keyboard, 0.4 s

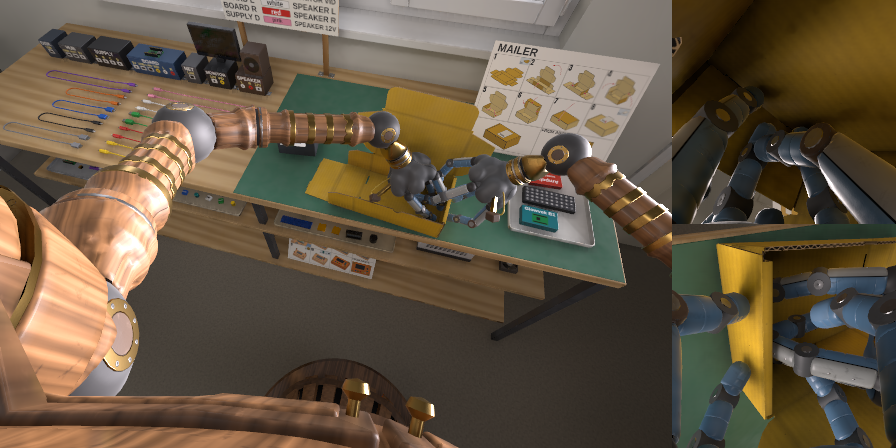R 288 700 503, -57 80 20, -30 -43 85, 75, tips 0 -52 179, 43 0 177, 0 43 177, -50 -9 177. L 264 755 518, 56 81 -19, -76 59 27, 0, tips 0 -21 160, 32 -7 189, 0 -24 185, -29 -6 189. Base. Camera 1542, 0 86 52, 100 0 0

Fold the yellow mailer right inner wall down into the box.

R> d61 s10 q3 x2 thumb 0 -1 0 index 1 0 0 middle 0 1 0 ring -1 0 0 L> d60 r1 s11 q3 thumb 0 1 0 index -2 2 0 middle 0 4 -1 ring -2 2 0
